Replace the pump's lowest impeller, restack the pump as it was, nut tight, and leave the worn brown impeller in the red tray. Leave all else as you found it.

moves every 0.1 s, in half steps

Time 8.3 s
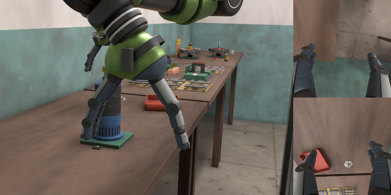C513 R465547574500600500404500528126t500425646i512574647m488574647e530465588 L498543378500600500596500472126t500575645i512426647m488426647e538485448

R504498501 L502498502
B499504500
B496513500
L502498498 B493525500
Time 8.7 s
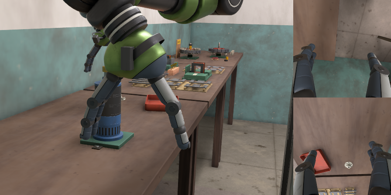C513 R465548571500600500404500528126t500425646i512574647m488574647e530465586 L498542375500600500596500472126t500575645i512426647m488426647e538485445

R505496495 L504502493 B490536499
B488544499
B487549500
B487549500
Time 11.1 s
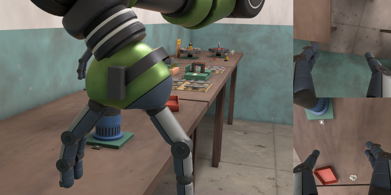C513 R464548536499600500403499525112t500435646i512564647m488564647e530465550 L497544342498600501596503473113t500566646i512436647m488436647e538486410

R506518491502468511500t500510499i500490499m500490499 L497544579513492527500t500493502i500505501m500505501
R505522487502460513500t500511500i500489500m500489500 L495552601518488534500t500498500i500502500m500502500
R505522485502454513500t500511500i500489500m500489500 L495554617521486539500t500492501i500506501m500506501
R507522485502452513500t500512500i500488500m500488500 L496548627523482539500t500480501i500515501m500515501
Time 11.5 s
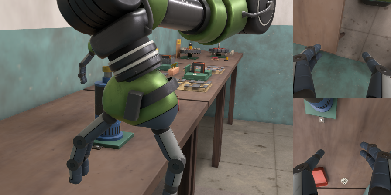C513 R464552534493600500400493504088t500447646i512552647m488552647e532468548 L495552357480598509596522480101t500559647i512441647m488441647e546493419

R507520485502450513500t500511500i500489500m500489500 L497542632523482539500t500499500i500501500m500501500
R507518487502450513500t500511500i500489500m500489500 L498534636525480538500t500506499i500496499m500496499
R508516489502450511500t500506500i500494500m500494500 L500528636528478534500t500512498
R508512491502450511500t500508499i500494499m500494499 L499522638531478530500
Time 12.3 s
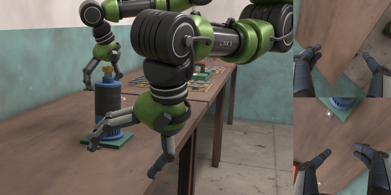C513 R466556531483598495414483452049t500468645i512534646m488534646e541477544 L493561400446579527584552515105t500562646i512440647m488440647e567503444

R516492499502450509500t500508498i500493499m500493499 L505508642540476514500
R518488501503450507500t500493501i500504501m500504501 L505506640543478510500
R522482504505450507500 L505506640546480507500
R524476503505448505500 L504506637548482505500
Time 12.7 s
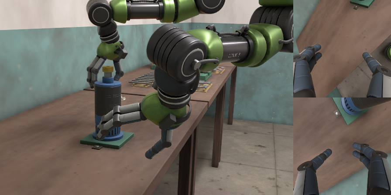C513 R468554531482598492429481433052t500465645i512534647m488534647e548483544 L493562420439570536579551534105t500562646i512440647m488440647e576504453

R528472503505448505500i500502500m500502500 L505506633549484501500
R530466502506450503500 L505506629551488500500
R535462501506450503500 L506504627551490498500
R537458497506450501500 L506504624552494496500
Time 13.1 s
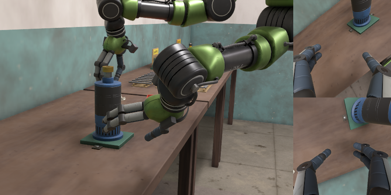C513 R472549531482598489453482413056t500463646i512536647m488536647e556489545 L493562443435558549575538554105t500562646i512440647m488440647e582504458

R542454494506450501500 L507502620552494494500
R543452488508450500500 L508500614551496492500
R546450484508450500500 L511500608551498492500
R545450478507450497500 L513500600549498491500
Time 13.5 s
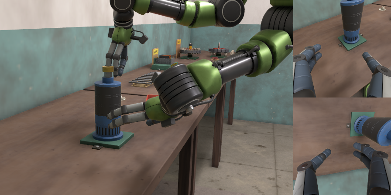C513 R479541529485598489479486403056t500463646i512536647m488536647e564493545 L494562461436545562575518564105t500562646i512440647m488440647e585503459

R544450472507450497500 L513498592547498491500
R543452466507450495500 L513498572536498491500
R542454461507450495500 L510498551528500493500
R541456457507450493500 L508498530
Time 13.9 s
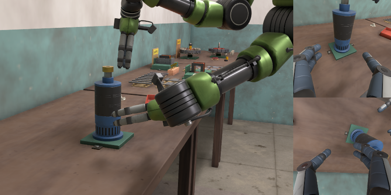C513 R485534523491599489505489401056t500463646i512536647m488536647e569496544 L496562472437535569575502567105t500562646i512440647m488440647e586503459

R538458450507450493500 L505498515509500498500
R539460448510450492500
R537462446510450492500
R537464446510452492500
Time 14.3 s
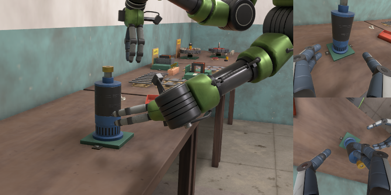C513 R491528515497600492531494405056t500463646i512536647m488536647e572496541 L496562473437534570574500567105t500562646i512440647m488440647e586503458

R534466450507454493500
R528472459505464495500
R522478472505474497500
R514488482503484496500
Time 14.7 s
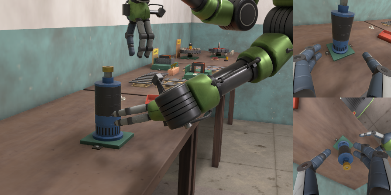C513 R495524509501600496548495412056t500463646i512536647m488536647e573496538 L496562473437534570574500567105t500562646i512440647m488440647e586503458

hold
R505496497
hold
hold
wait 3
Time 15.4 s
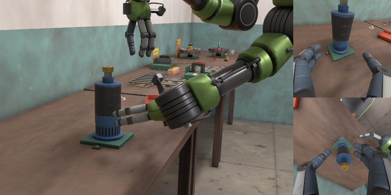C513 R496523508503600496551495414056t500463646i512536647m488536647e573496538 L496562473437534570574500567105t500562646i512440647m488440647e586503458

R504498503
L504498503
hold
R504498503
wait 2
R493498495500504500500t500505500i500495500m500495500
R480498488500508500500
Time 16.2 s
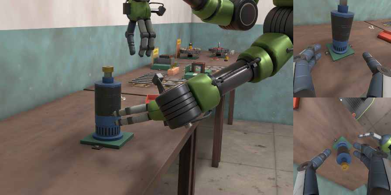C513 R495523508503600496550495414053t500465646i512534647m488534647e572496538 L496562474437534570574500567105t500562646i512440647m488440647e586503458

R452498472500516502500t500505500i500495500m500495500
R431500458500522502500t500504499
R412500448500526502500t500512497i500491498m500491498
R409498446500528500500t500504499i500497499m500497499 L502498500
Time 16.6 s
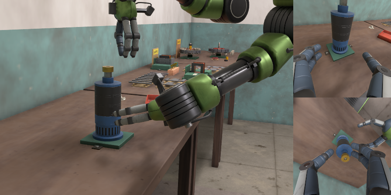C513 R486524502502600496542496409042t500470645i512530647m488530647e564490532 L496562474437534570574500567105t500562646i512440647m488440647e586503458

R425498455500524500500t500509498i500492498m500492498
R447496469500518502500t500495502i500503501m500503501
R471498482i500503501m500503501
R485498491500506502500
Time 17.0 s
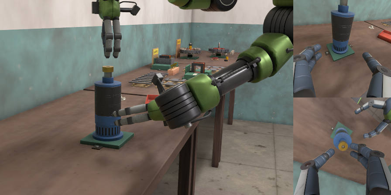C513 R475524496501600496531496405040t500471646i512528646m488528646e554482526 L496562474437534570574500567105t500562646i512440647m488440647e586503458

R496498497
Rt500499500
hold
hold
R502506500t500501500i500499500m500499500
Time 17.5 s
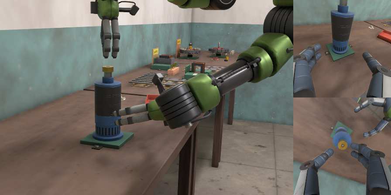C513 R475524495501600496530496405042t500470646i512529647m488529647e553480526 L496562474437534570574500567105t500562646i512440647m488440647e586503458

R502514500
R502528500
R502538500498500500500
R502540500
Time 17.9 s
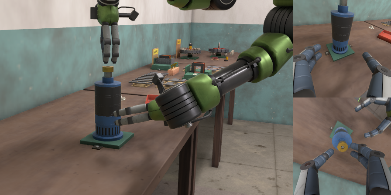C513 R475528495501600496530496405041t500471646i512528647m488528647e553481526 L496562474437534570574500567105t500562646i512440647m488440647e586503458

R502538502t500505500i500496500m500496500
R502528502t500506500i500495500m500495500
R504520503i500495500m500495500
R504512501t500506500i500495500m500495500
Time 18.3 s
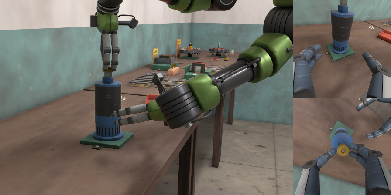C513 R475533495502600495530495405031t500476646i512524647m488524647e553481526 L496562474437534570574500567105t500562646i512440647m488440647e586503458

R502506500t500506500i500495500m500495500
Rt500506500i500495500m500495500
Rt500501500i500499500m500499500
Rt500512495i500492497m500491497
Rt500523489i500483493m500483493
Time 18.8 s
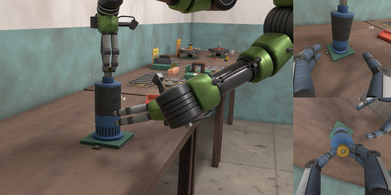C513 R475533495501600495530495405025t500479646i512522647m488522647e553481526 L497562474437534570574500567105t500562646i512440647m488440647e586503458

Rt500531483i500476490m500476490
Rt500529484
R504498501t500528485i500476490m500476490
R504498501500498500500
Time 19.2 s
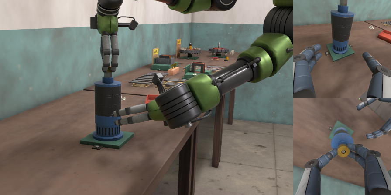C513 R475534495501600495530495405021t500482644i512520646m488520646e553481526 L496562474437534570574500567105t500562646i512440647m488440647e586503458

R504498501500490500500
R502498500500458500500
R502498500500422500500
R502498500500394502500
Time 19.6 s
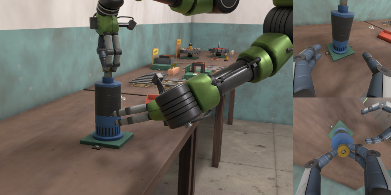C513 R474534495503600495552494415021t500482644i512520646m488520646e555483527 L496562474437534570574500567105t500562646i512440647m488440647e586503459

R504498501502380502500
R504498501502376502500
R504498501502380502500t500521490i500482493m500482493
R504498501502410502500t500508497i500494498m500494498
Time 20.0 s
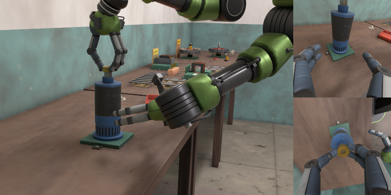C513 R474534495505600498593494464021t500482644i512520646m488520646e561489532 L496562474437534570574500567105t500562646i512440647m488440647e586503458

Rt500499500i500501500m500501500
R506498503500476502500t500499500i500502500m500502500
Rt500498500i500504500m500504500
Rt500497500i500504500m500504500
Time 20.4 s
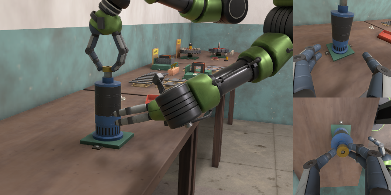C513 R475533495504600499598495479028t500478645i512523646m488523646e563491534 L496562474437534570574500567105t500562646i512440647m488440647e586503458

Rt500493500i500506500m500507500
Rt500492500m500505500
R502498502t500494500
Rt500498501
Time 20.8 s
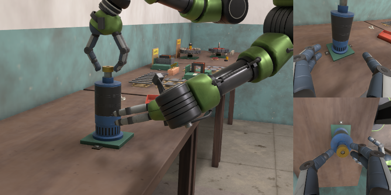C513 R475533495505600499598495479040t500470645i512528646m488528646e564491534 L496562474437534570574500567105t500562646i512440647m488440647e586503458

Ri500501501
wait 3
R511494498
R520494494
R523494478500504500500
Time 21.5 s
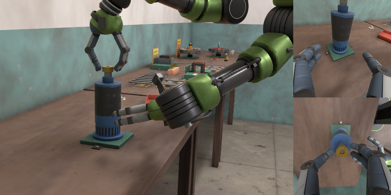C513 R475533495505600499598495479040t500471646i512528647m488528646e564491534 L496562474437534570574500567105t500562646i512440647m488440647e586503458

R523496466500506500500
R528496461500508500500
R537496465500508500500t500502499
R549498481500508500500t500504499
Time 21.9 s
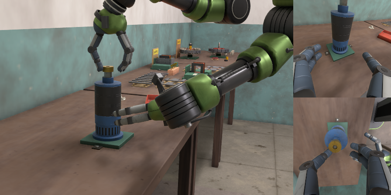C513 R479533489504600499597496476046t500465646i512528647m488528646e565491532 L496562474437534570574500567105t500562646i512440647m488440647e586503458

R553498500500510500500t500507499
R548500526500510500500t500509498
R538500546500512498500t500512498
R516500562502514498500t500509498
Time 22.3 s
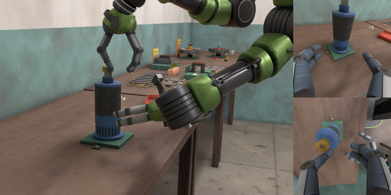C513 R485532488504600498596496473036t500475644i512528647m488528646e570494534 L496562473437534570574500567105t500562646i512440647m488440647e587503458

R494500562500514498500t500501500
R469502545500512500500t500496501
R455502522500510500500t500494502
R450498496500510500500t500492502
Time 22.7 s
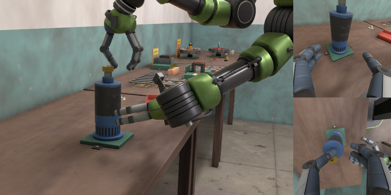C513 R483532497504600498594495466032t500479643i512528647m488528646e569494536 L497562474437534570575500567105t500562646i512440647m488440647e586503459

R454498475500510500500t500490503
R468496455500510500500t500490502
R486498444500508500500t500493501
R508498449500508500500
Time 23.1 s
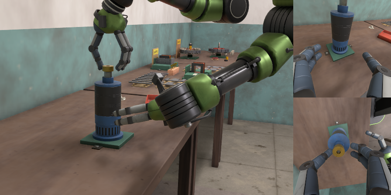C513 R477532493504600498592495461044t500467646i512528647m488528646e563490532 L496562474437534570574500567105t500562646i512440647m488440647e586503458

R529496457500508500500t500501500
R543498478500508500500
R550498495500510500500t500504500
R549500518500510500500t500507499
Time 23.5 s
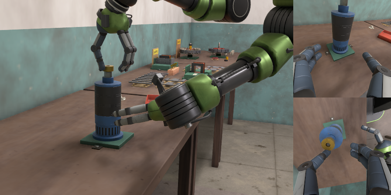C513 R481532486504600498591496458050t500461647i512528647m488528646e565490529 L496562473437534570574500567105t500562646i512440647m488440647e587503458

R543500539500512498500t500511499
R529500559502512498500t500511498
R510500571502514498500t500506499
R481500557500514500500
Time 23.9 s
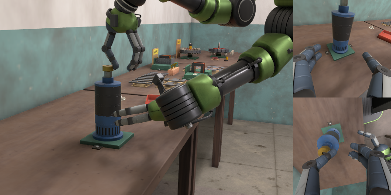C513 R486532491504600498589496454033t500478644i512528647m488528646e569493533 L497562473437534570574500567105t500562646i512440647m488440647e587503459

R459502535500514500500t500494501
R448502506500512498500t500493501
R448500484502510500500t500492502
R460498464500508500500t500492502
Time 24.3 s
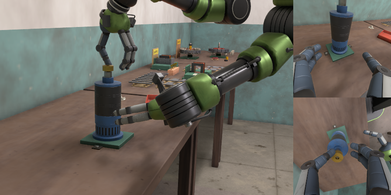C513 R479532496504600497585495448039t500472645i512528647m488528646e564490533 L496562474437534570575500567105t500562646i512440647m488440647e586503459

R479496449500508500500t500496501
R502496449500508500500
R523496458500510502500
R538498473500510502500t500502500
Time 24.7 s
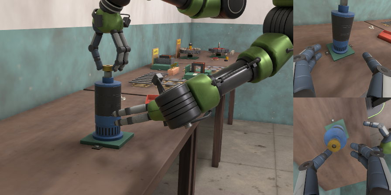C513 R477532488504600498583495444046t500465646i512528647m488528646e560487528 L496562473437534570574500567105t500562646i512440647m488440647e586503458

R547498487500510500500t500505499
R551498508500510498500t500509499
R549500530500510498500t500512498
R541500553502512498500t500513498
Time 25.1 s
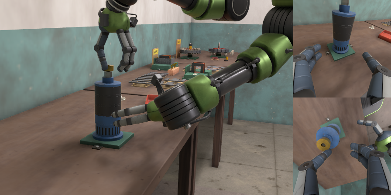C513 R481531484503600496581495442043t500469646i512528647m488528646e564489528 L496562473437534570574499567105t500562646i512440647m488440647e587503458

R523500570502514498500t500507499
R490500559500514500500
R465502542500512498500t500495501
R448502514500512498500t500494501
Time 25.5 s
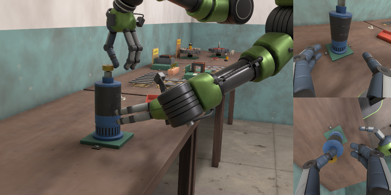C513 R484531494503600496577495436032t500479644i512528647m488528646e566491532 L497562475437534570575500567105t500562646i512440647m488440647e587503459

R446500494502510500500t500491502
R453498470500510502500t500490502
R468498453500508500500t500494501
R492498447500508500500
